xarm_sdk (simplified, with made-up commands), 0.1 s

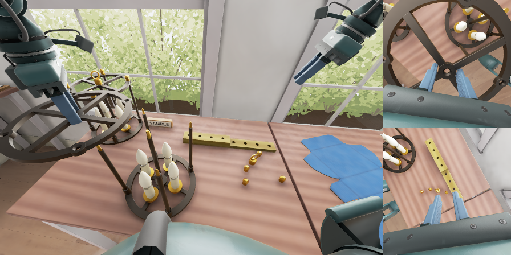R 459 -429 348, 24 34 -91, 82 -58 0, 24. L 436 198 324, 0 0 -100, -93 -37 0, 39. Base. Camera 112 -17 517, 74 -16 -66, -21 -98 0
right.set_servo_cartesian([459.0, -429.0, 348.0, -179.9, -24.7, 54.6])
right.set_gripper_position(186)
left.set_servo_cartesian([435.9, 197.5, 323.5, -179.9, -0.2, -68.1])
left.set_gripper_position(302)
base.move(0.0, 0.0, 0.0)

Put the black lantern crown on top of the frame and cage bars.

right.set_servo_cartesian([458.8, -428.9, 348.6, -180.0, -24.8, 54.6])
left.set_servo_cartesian([427.5, 143.1, 322.5, -179.9, -0.2, -71.1])
left.set_gripper_position(225)
base.move(-0.2, 0.1, 0.0)
